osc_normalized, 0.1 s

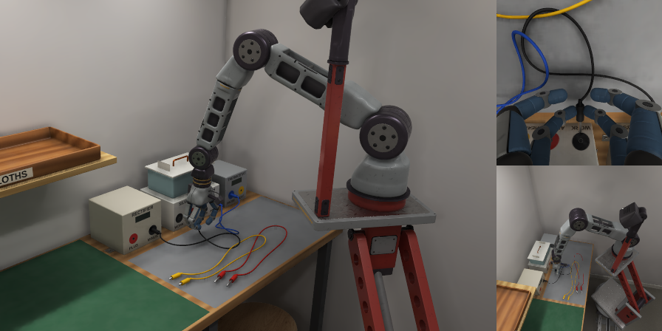R 483 454 49, 4 3 -100, -64 77 0, 30, tips 18 -23 131, 18 23 131, -18 13 146, -18 -11 145. Base. Camera -1076 689 861, 91 -23 -35, -23 -97 5

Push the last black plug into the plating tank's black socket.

[0.033, 0.031, -0.002, 0.000, 0.000, 0.000, 0.53, 0.000, 0.000, 0.000, 0.000, 0.000, 0.000, 0.000, 0.000, 0.000, 0.000, 0.000, 0.000, 0.000, 0.000, 0.000]
